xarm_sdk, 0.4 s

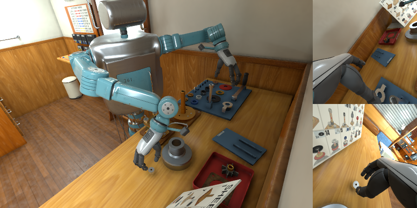R 586 -125 903, 0 0 -100, 9 -100 0, 33, tips 15 23 124, 24 71 125, 6 71 126. L 444 357 1052, 0 0 -100, -100 0 0, 96, tips 15 12 123, 24 -106 124, 6 -106 125. Base. Camera 959 -231 1397, -78 33 -54, 44 89 -9
right.set_servo_cartesian([586.4, -124.9, 903.1, -179.8, 0.1, 5.4])
right.set_gripper_position(294)
right.move_thumb(14.9, 22.6, 124.1)
right.move_index(23.8, 70.7, 125.2)
right.move_middle(6.0, 71.0, 125.6)
left.set_servo_cartesian([444.3, 356.7, 1051.7, 179.9, -0.2, -90.3])
left.set_gripper_position(850)
left.move_thumb(14.6, 12.1, 123.0)
left.move_index(24.1, -105.9, 124.2)
left.move_middle(6.4, -106.3, 125.1)
base.move(0.0, 0.0, 0.0)

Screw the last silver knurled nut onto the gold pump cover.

right.set_servo_cartesian([587.2, -126.6, 877.1, -179.8, 0.1, 5.4])
right.set_gripper_position(295)
right.move_thumb(15.1, 22.9, 124.0)
right.move_index(24.4, 70.5, 125.6)
right.move_middle(6.0, 70.9, 125.6)
left.set_servo_cartesian([444.2, 356.7, 1052.0, 179.9, -0.2, -90.3])
left.move_thumb(14.7, 12.1, 123.2)
left.move_index(24.2, -105.4, 124.3)
left.move_middle(6.3, -106.5, 125.1)
base.move(0.0, 0.1, 0.0)
